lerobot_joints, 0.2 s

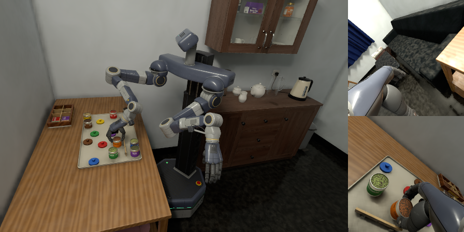R joints 29 94 -109 103 56 -86 119, 495 -151 56, 0 0 -100, 79 -62 0, 44, tips 15 17 124, 24 76 125, 7 76 125, -10 40 64, -21 39 57. L joints -20 61 66 116 -46 -94 -36, 421 416 145, 0 -1 -100, -77 -64 0, 96, tips 15 12 123, 21 -106 124, 4 -106 125, -13 -107 122, -28 -104 102. Torso joints 517. Base. Camera 1074 670 817, -70 -50 -50, -62 78 9
{"right_j1.pos": 28.8, "right_j2.pos": 93.9, "right_j3.pos": -109.1, "right_j4.pos": 103.0, "right_j5.pos": 55.5, "right_j6.pos": -86.5, "right_j7.pos": 118.7, "right_grip.pos": 46, "right_thumb_x.pos": 15.0, "right_thumb_y.pos": 17.1, "right_thumb_z.pos": 124.2, "right_index_x.pos": 23.5, "right_index_y.pos": 75.6, "right_index_z.pos": 125.0, "right_middle_x.pos": 6.6, "right_middle_y.pos": 76.3, "right_middle_z.pos": 125.2, "right_ring_x.pos": -9.8, "right_ring_y.pos": 40.5, "right_ring_z.pos": 63.7, "right_little_x.pos": -21.0, "right_little_y.pos": 38.8, "right_little_z.pos": 57.5, "left_j1.pos": -19.7, "left_j2.pos": 61.4, "left_j3.pos": 65.6, "left_j4.pos": 116.3, "left_j5.pos": -46.2, "left_j6.pos": -94.3, "left_j7.pos": -36.4, "left_grip.pos": 100, "left_thumb_x.pos": 15.0, "left_thumb_y.pos": 12.0, "left_thumb_z.pos": 123.1, "left_index_x.pos": 21.1, "left_index_y.pos": -105.7, "left_index_z.pos": 124.2, "left_middle_x.pos": 4.0, "left_middle_y.pos": -106.2, "left_middle_z.pos": 125.3, "left_ring_x.pos": -12.5, "left_ring_y.pos": -106.9, "left_ring_z.pos": 121.5, "left_little_x.pos": -28.1, "left_little_y.pos": -104.4, "left_little_z.pos": 102.2, "t1.pos": 517.5, "forward.pos": 0.0, "left.pos": 0.0, "turn_left.pos": 0.0}

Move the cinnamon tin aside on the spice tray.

{"right_j1.pos": 28.9, "right_j2.pos": 94.0, "right_j3.pos": -109.0, "right_j4.pos": 102.9, "right_j5.pos": 55.6, "right_j6.pos": -86.5, "right_j7.pos": 118.5, "right_grip.pos": 30, "right_thumb_x.pos": 16.0, "right_thumb_y.pos": 34.0, "right_thumb_z.pos": 121.2, "right_index_x.pos": 22.5, "right_index_y.pos": 66.1, "right_index_z.pos": 124.0, "right_middle_x.pos": 5.6, "right_middle_y.pos": 67.2, "right_middle_z.pos": 123.1, "right_ring_x.pos": -9.8, "right_ring_y.pos": 40.5, "right_ring_z.pos": 60.8, "right_little_x.pos": -20.3, "right_little_y.pos": 39.3, "right_little_z.pos": 55.1, "left_j1.pos": -19.7, "left_j2.pos": 61.4, "left_j3.pos": 65.6, "left_j4.pos": 116.3, "left_j5.pos": -46.2, "left_j6.pos": -94.3, "left_j7.pos": -36.4, "left_grip.pos": 100, "left_thumb_x.pos": 15.0, "left_thumb_y.pos": 12.0, "left_thumb_z.pos": 123.1, "left_index_x.pos": 21.1, "left_index_y.pos": -105.7, "left_index_z.pos": 124.2, "left_middle_x.pos": 4.0, "left_middle_y.pos": -106.2, "left_middle_z.pos": 125.3, "left_ring_x.pos": -12.5, "left_ring_y.pos": -106.9, "left_ring_z.pos": 121.5, "left_little_x.pos": -28.1, "left_little_y.pos": -104.4, "left_little_z.pos": 102.2, "t1.pos": 517.5, "forward.pos": 0.0, "left.pos": 0.1, "turn_left.pos": 0.0}
